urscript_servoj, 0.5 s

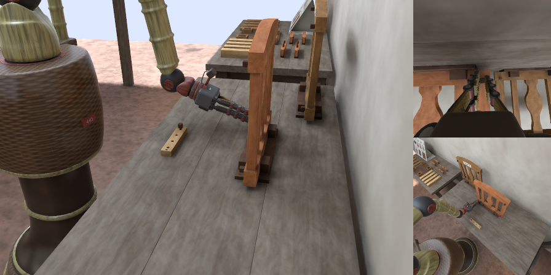R joints -33 25 80 64 -154 59 -5, 633 271 46, 92 15 -37, -17 99 0, 12. Torso joints 216. Base. Camera 942 -796 553, -35 81 -47, 92 39 -2
servoj([-0.5767, 0.4381, 1.4035, 1.1193, -2.6962, 1.0288, -0.0839])
rq_move(233)
set_torso([0.216])
set_base([0.000, 0.000, 0.0000])

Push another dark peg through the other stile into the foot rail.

servoj([-0.5608, 0.4620, 1.3800, 1.0913, -2.7045, 1.0041, -0.0937])
rq_move(255)
set_base([0.000, 0.000, 0.0001])
